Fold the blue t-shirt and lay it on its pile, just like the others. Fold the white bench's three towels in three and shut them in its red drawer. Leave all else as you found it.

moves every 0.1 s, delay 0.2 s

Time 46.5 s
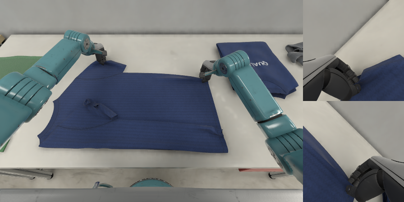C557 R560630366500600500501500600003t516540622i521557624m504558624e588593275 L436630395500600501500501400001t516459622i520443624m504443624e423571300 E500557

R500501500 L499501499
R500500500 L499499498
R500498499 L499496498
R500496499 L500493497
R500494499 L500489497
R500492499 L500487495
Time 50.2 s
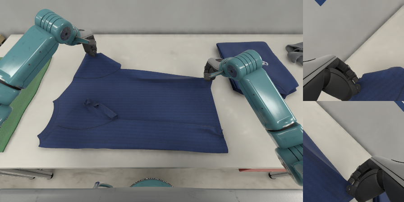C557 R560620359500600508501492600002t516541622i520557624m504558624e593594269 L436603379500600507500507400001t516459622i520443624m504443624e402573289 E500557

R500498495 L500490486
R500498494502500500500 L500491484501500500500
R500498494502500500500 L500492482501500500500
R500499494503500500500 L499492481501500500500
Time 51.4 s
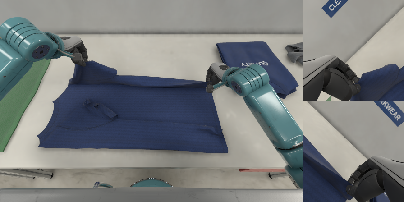C557 R560618351500598520501480598002t516541622i520557624m504558624e597597259 L436594354500599514500514401001t516458622i520443624m504443624e388574275 E500557

R500502493504500499500 L500509474502500500500e486498479
R500503492504500500500 L500512475
R500503492503500500500 L499514475502500500500
R500504493503500500500 L500516476
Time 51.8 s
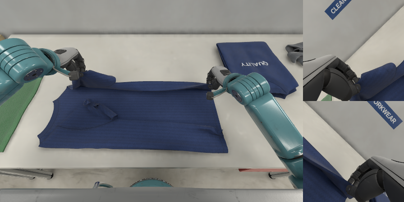C557 R560618348500597525501475597002t516541622i520557624m504558624e598598254 L436596342500599517500517401001t516458622i520443624m504443624e382575267 E500557

R500504494503500500500 L500516478502500500500
R500504494503500500500 L500515480
R500504494503500500500 L500515482501500500500
R500504494503500500500 L500514484501500500500
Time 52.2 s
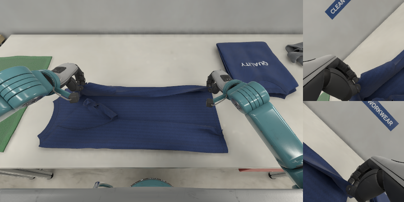C557 R560620346500596529501471596002t516541622i520557624m504558624e599599249 L436603333499598520500520402001t516458622i520443624m504443624e378574257 E500557

R500504495503500500500e503500491 L500514486501500500500
R500505496503500500500 L500515487502500500500
R500505496503500500500 L500515488
R500505496503500500500 L500514490501500500500
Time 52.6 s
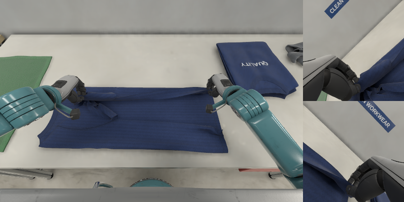C557 R560622343500594534501466594002t516541622i520557624m504558624e599600244 L436610325500597522500522403001t516458622i520443624m504443624e375574249 E500557

R500504496503500500500 L499513491
R500504497502500500500 L500512492501500500500
R500503497502500500500 L500511493
R500504497502500500500 L500511494
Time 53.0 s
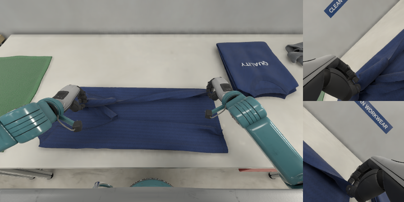C557 R560623342500593537501463593002t516541622i520557624m504558624e599601241 L436615322500597524500524403001t516458622i520443624m504443624e375575246 E500557

R500504498502500500500 L500510494501500500500
R500503498 L500509495
R500503498501500500500 L500508496
R500502498502500500500 L500508496
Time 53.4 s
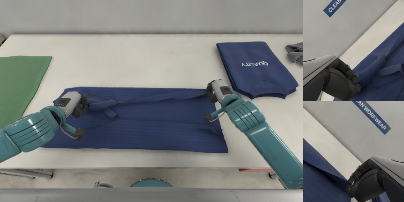C557 R560625341500592540501460592002t516541622i520557624m504558624e598601238 L436619319500597525500525403001t516458622i520443624m504443624e375575243 E500557

R500503498 L500507497501500500500
R500502499501500500500 L500507497
hold
R500501500
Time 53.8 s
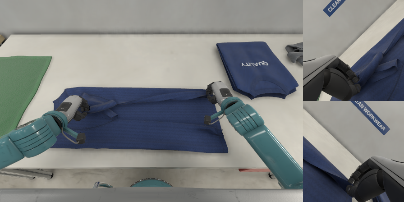C557 R560626340500591542501458591002t516541622i520557624m504558624e598602236 L436622318500597526500526403001t516458622i520443624m504443624e375576240 E500557

hold
hold
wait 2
R500500498499500500500 L500502495497500500500
R500500496497500500500 L500503490493500500500
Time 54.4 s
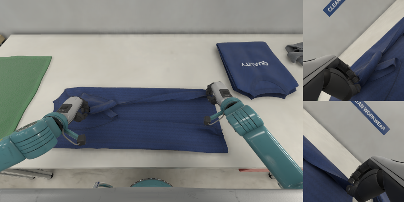C557 R560626340500591542501458591002t516541622i520557624m504558624e598602236 L436623317500597526500526403001t516458622i520443624m504443624e375576240 E500557

R500501496496500500500 L500503489492500500500
R500501496497500500500 L500503490492500500500
R500501497498500500500 L499502493
R500500499 L499500497498500500500
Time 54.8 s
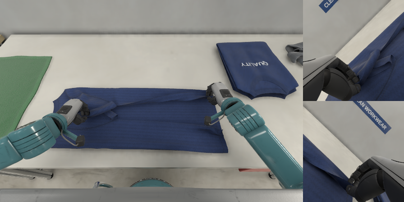C557 R560626339500592539501461592002t516541622i520557624m504558624e598601236 L436624314500598519500519402001t516458622i520443624m504443624e374575240 E500557

L500500499
hold
hold
hold
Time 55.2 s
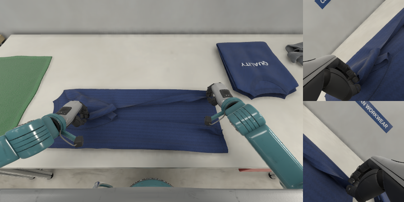C557 R560627338500593537501463593002t516541622i520557624m504558624e599601236 L436624312500599514500514401001t516458622i520443624m504443624e374575241 E500557

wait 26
R500500499499500500500 L500500500499500500500
L500501499497500500500
R500500499499500500500t500500501i500498500 L500501499496500500500t500500501i500501500m500499500
R500500498498500500500t499494502i501503501m500503501 L500501498497500500500t500507502i501497501m500496501
R500499497497500500500t499491502i501505501m500505501 L500500498496500500500t500510502i501495501m500494501
R500499496496500500500t499491501 L500501497495500500500i501495501m500496501
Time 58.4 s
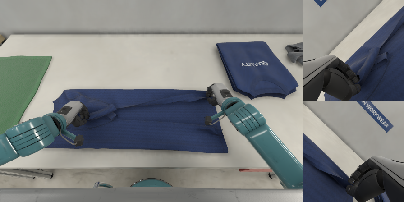C557 R560627338500593536501464593002t516540622i520557624m504558624e599601236 L436625312500599511500511401001t516459622i520443624m504443624e374575241 E500557

R500500495495500500500t500493501i500505501m500504501 L500501496494500500500t500507501i500495501m500496501
R500501494494500500500 L500501493494501500500
R500501492493500500500t500497500i500503500m500503500 L500500491493500500500t500504500i500497500m500497500
R500501490492500500500i500502500 L500500490492500500500m500498500e498495506
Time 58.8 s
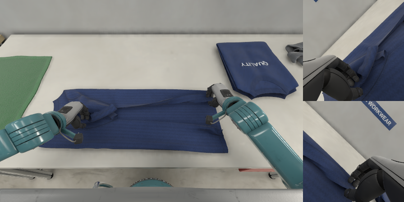C557 R560627336500595531501469595016t515531624i521562625m504563625e600600237 L436625310500600504500504400016t515468624i521437625m504437625e374575243 E500557

R500502488491500500500t500496500i500503500m500503500 L500500488491500500500t500504500i500497500m500497500
R500502487490500500500t500497500 L500501487490500500500
R500500486491500500500t500496500i500503500m500503500 L499500487489500500500t500503500i500497500m500497500
R500499485493500500500 L499499488489500500500i500497500m500497500
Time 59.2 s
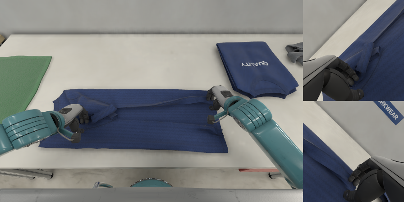C557 R560627331500598520501480598023t515528624i521566625m504566625e601599239 L436625305500600492500492400023t515472624i521434625m504434625e373573245 E500557

R500498484493500500500t500497500i500503500m500504500 L499499487489500500500t500503500i500497500m500497500
R500498484493500500500i500503500 L499499488489500500500
R500497488494500500500t500497500i500503500m500503500 L497498490488500500500t500504500i500497500m500497500
R500496491494500500500i500503500m500502500 L496497494489500500500
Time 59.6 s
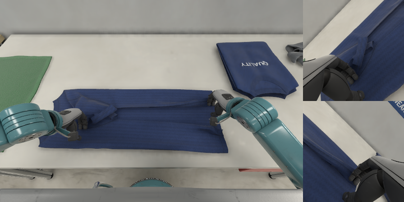C557 R560627323500600507501493600031t515524624i521569625m504570625e603598239 L435625298500597475500475403031t515476624i521430625m504430625e373572247 E500557

R500493496494500500500t500497500m500502500 L494495498492500500500i500497500m500497500
R499491500496500500500i500502500m500502500 L492493500494500500500t500502500
R499488501497500500500 L489490501496500500500
R499485501497500500500t500498500i500501500 L486488503497500500500t500502500i500499500m500499500
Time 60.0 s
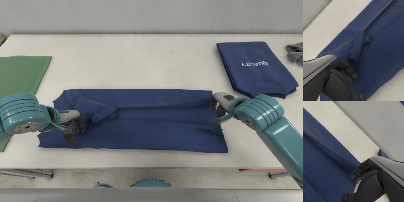C557 R560625320500600499501501600036t515522624i521573625m504573625e604597241 L434623296500593463500463407036t515479624i521428625m504428625e373571249 E500557

R500484502497500500500 L485487504497500500500
R499484503i500501500m500501500e502495515 L485488504497500500500i500499500m500499500
R499484502498500500500e502495515 L486488504497500501500
R500485502498500500500 L487489504
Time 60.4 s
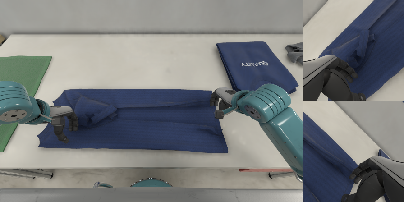C557 R560619320500600495501505600039t515520624i521574625m504574625e603597246 L428619296500591458499458409039t515480624i521426625m504426625e371565249 E500557

R500487503498500500500 L488490504498500500500
R500488502 L489491504
R500490502499500500500 L490492505499500500500
R500491502 L492494504499500500500
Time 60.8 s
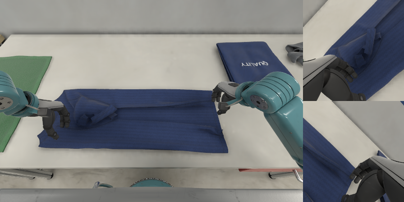C557 R559613321500600492501508600040t514519624i521575625m504575625e604595252 L423614298500589455500455411040t515481624i521426625m504425625e368560248 E500557

R500495502499500500500 L495496502
hold
hold
hold
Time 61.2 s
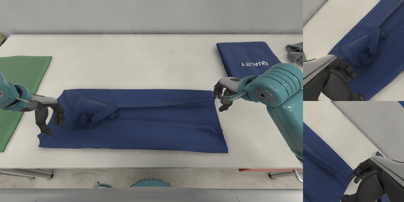C557 R560609322500600491501509600040t514519624i521575625m504575625e603594255 L419611299500588453500453412040t515481624i521426625m504425625e368557248 E500557

B500502504
B500506514
B500513528
R498499500 B500520542
B499526554
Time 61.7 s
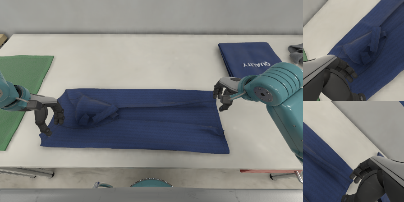C557 R559610322500600491501509600040t514519624i521575625m504575625e601594257 L419611299500588453500453412040t515481624i521425625m504425625e366557246 E500557

B499531564
B499533569
B499534571
B499533570
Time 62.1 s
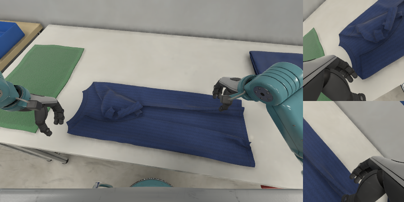C557 R559609322500600491501509600040t514519624i521575625m504575625e603594256 L419611299500588453500453412040t515481624i521425625m504425625e367557248 E500557

B499530566
B499527558
B500522547
B500516534
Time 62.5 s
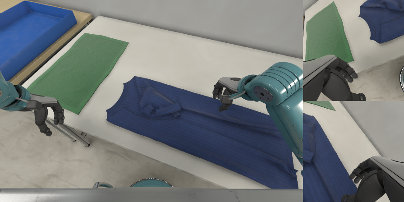C557 R559609322500600491501509600040t514519624i521575625m504575625e601594258 L420611299500588453499453412040t515481624i521425625m504425625e366557245 E500557

B500509520
hold
hold
hold
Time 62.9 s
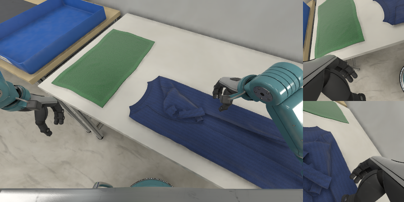C557 R559609322500600491501509600040t514519624i521575625m504575625e603594256 L420611299500588453499453412040t515481624i521425625m504425625e368557248 E500557

hold
hold
R499500501500499500500 L502500501500502500500
R497500503500498500500 L504500502501504499500
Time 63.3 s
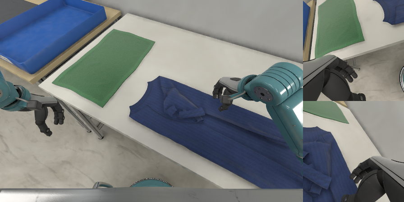C557 R559609322500600491501509600040t514519624i521575625m504575625e603594256 L419611299500588453500453412040t515481624i521425625m504425625e368557248 E500557

R496500504500498500500 L505500502501505499500
R496500503501497500500 L505500501501505499500
R496499503501497500500 L506500502501505499500
R496500504500497500500 L506500502501505499500
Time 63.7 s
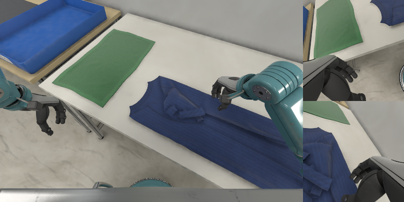C557 R558609323500600491498509600040t514519624i521575625m504575625e603594257 L421611300498589454494454411040t515481624i521425625m504425625e368559249 E500557

R495500505500497500500 L507500503501506499500
R494500504500497501500 L507500503501507499500
R494499504501496501500 L508500503502507499500
R494500505501496500500t501500500m500499500 L508500503502508499500
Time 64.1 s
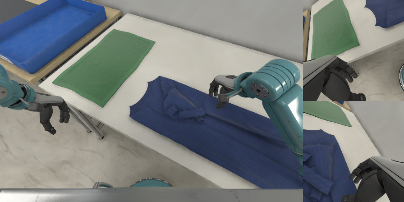C557 R556609325501600491493509599040t514519624i521575625m504575625e602594259 L424611301496590456486456411040t515481624i521425625m504425625e369561251 E500557

R493500506501495500500 L509500503502509499500
R492500507501495500500 L510500504502509499500
R492500507501495500500 L512500504502510498500
R491500507501495501500 L512500504502511498500t500499500i500501500m500501500
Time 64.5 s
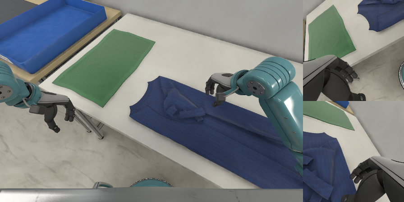C557 R554609327501600493488507599040t515519624i521575625m504574625e601594260 L427611302492591459476458412040t515481624i521425625m504425625e370563252 E500557

R491500508500494501500t500501500i500499500 L513500504502512498500
R490499509501493500500t500500501 L514500505502512498500
R489499510501493500500t500504500i500497500m500499500 L515500505502513498500
R489500509501493501500t500501500i500499500 L515500505503514498500
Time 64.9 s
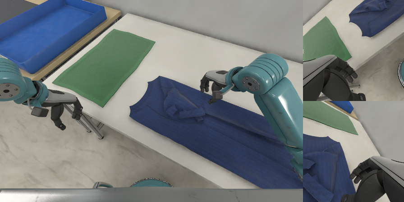C557 R550609330501600493480507598040t515519624i521574625m504574625e599594263 L432611304488592463461462416039t515480624i521426625m504426625e373567255 E500557

R488500510501492501500 L516500505503515497500i500501500m500501500
R487500511501491500500 L518500505503516497500i500501500
R487500511501491500500 L518500505503516497500t500496500i500503500m500502500
R487500512501492501500i500499500 L518500506503516497500t500499500i500501500m500501500
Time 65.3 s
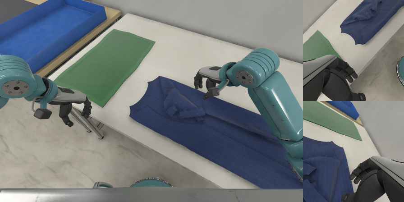C557 R545609334501600495469505595037t515521624i521573625m504573625e597594267 L438611307484594469444466425038t515480624i521427625m504426625e376571259 E500557

R486500512501492501500t500504500i500497500m500499500 L519500505504517497500t500497500i500502500m500501500
R486500512502491501500t500501500i500499500 L519500505504518497500t500501500i500501500
R486500512502491501500t500504500i500498500m500498500 L519500506503518497500i500499500
R486500512501491501500t499500500i499500500m501500500 L520500506503517497500t500501500i499500500
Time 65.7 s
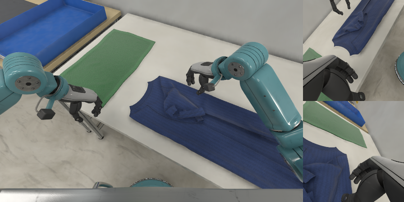C557 R539609340501600497456504590035t515522624i521571625m504573625e593592273 L447611309481596480423473442034t515478624i521429625m504428625e381575265 E500557

R486500513501490500500i500501500m500499500 L520500505504517497500t500499500i500499500
R486500513501490500500t500499500i500501500 L520501505504518497500t500501500
R485500512502491501500 L520500505504518497500t500496500i500503500m500502500
R486500512501491501500i500499500 L520501505503518497500t500499500i500501500m500501500
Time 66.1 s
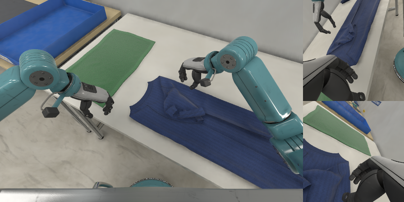C557 R533609344501600498445502584033t515523624i521571625m504572625e590591277 L454611312481598488411478460035t515478624i521429625m504428625e385577269 E500557

R486500513501491500500 L520501505501517497500t500496500i500502500m500501500
R485501514501491500500t500501500 L521502506500516496500t500501500i500499500
R484503515500491500500 L522502507500516495500t500501500
R484504515500491500500 L522504506500516496500
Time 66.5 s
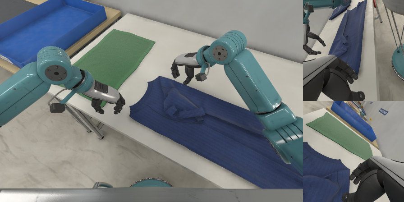C557 R527609350500600500434500575033t515523624i521571625m504571625e586589282 L463612314483599497403483484032t515476624i521430625m504429625e391579275 E500557

R484506514500492501500 L521505506499515496500
R485507514500493501500i500499500 L521506506499514496500i500501500
R486507512500493500500m500499500 L520506505500513496500
R488507511501493500500 L517507504500513497500
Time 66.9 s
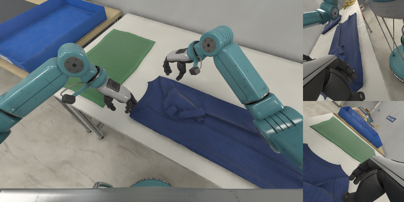C557 R520611357500600499424500565032t515523624i521571625m504571625e578586289 L473614318490599499401490509033t515477624i521429625m504430625e402582282 E500557

R490508510501493500500 L515507504500512497500
R491509509500493500500i500501500 L513507504500511497500
R492509507500494500500 L510508502500510497500
R494508505500495500500i500501500 L508508501500510498500
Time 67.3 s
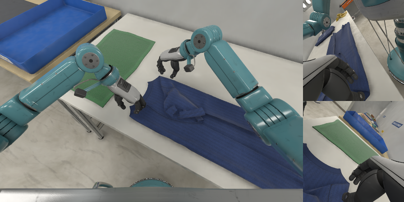C557 R515615362500600500418500557031t515523624i521570625m504570625e573583292 L481617320495600500404495528032t515477624i521430625m504430625e408583286 E500557

R496508503500495500500i500499500 L507507501500509498500t500499500
R497508503500496500500i500499500 L505506501499508498500
R498508502501496500500 L503507500499507498500
R498508501501497500500 L502507500500506498500
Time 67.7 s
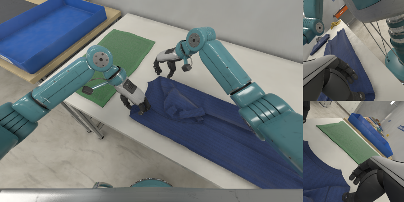C557 R512618364500600499413500550032t515523624i521570625m504570625e570582294 L484620320498600500409498541032t515477624i521430625m504430625e413583288 E500557

R499510500 L501509500
R499512500 L501511500
R499514500 L501512499
R500515500 L501513499
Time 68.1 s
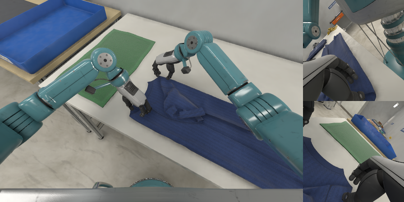C557 R512621364500600500412500547031t515523624i521570625m504570625e569582294 L485623320500600500412500547032t515476624i521430625m504430625e414584288 E500557

R500515500 L500513500
R500513500 L500511500
R500508500 L500507500
hold
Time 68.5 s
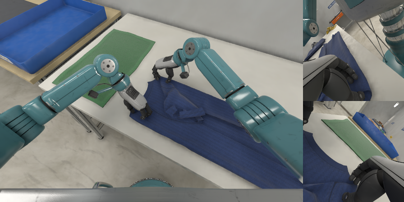C557 R512628364500600500412500547031t515523624i521570625m504570625e567584292 L485629320500600500412500547032t515476624i521430625m504430625e415586286 E500557

Li500499500
hold
hold
Rt500501500 Li500498501
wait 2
